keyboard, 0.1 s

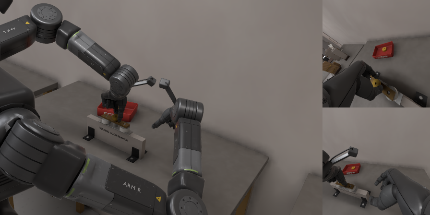R 54 597 1011, -57 74 36, 54 0 84, 21, tips 15 22 125, 15 72 126, 6 44 74, -10 40 66, -21 39 60. L -93 660 1139, 2 100 1, 38 0 -92, 9, tips 18 -31 124, 16 -65 125, 7 -45 63, -10 -43 56, -22 -42 51. Base. Camera 787, 5 47 88, 100 -10 0

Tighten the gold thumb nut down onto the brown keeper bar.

L> index -1 -2 0
